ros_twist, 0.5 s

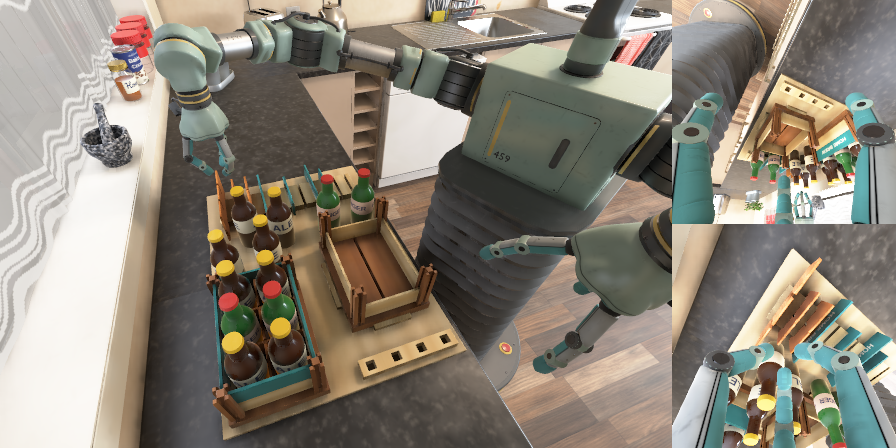R 556 -472 183, 0 0 -100, -96 29 0, 28, tips 0 -22 146, 19 11 146, -18 11 146. L 409 164 242, 3 -34 -94, 83 53 -17, 142, tips 0 82 147, 71 -41 147, -71 -40 147. Base. Camera 743 155 607, -45 -53 -72, -75 66 -2

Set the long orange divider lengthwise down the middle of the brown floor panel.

right_twist: {linear: {x: 0.009, y: -0.042, z: -0.100}, angular: {x: 0.01, y: -0.01, z: -0.12}}
right_gripper: {position: 0.028}
right_thumb: {thumb_x: 0.000, thumb_y: 0.000, thumb_z: 0.000}
right_index: {index_x: 0.000, index_y: 0.000, index_z: 0.000}
right_middle: {middle_x: 0.000, middle_y: 0.000, middle_z: 0.000}
left_twist: {linear: {x: 0.000, y: -0.001, z: 0.000}, angular: {x: 0.00, y: 0.00, z: 0.00}}
left_gripper: {position: 0.142}
left_thumb: {thumb_x: 0.000, thumb_y: 0.000, thumb_z: 0.000}
left_index: {index_x: 0.000, index_y: 0.000, index_z: 0.000}
left_middle: {middle_x: 0.000, middle_y: 0.000, middle_z: 0.000}
cmd_vel: {linear: {x: 0.000, y: 0.000}, angular: {z: 0.000}}
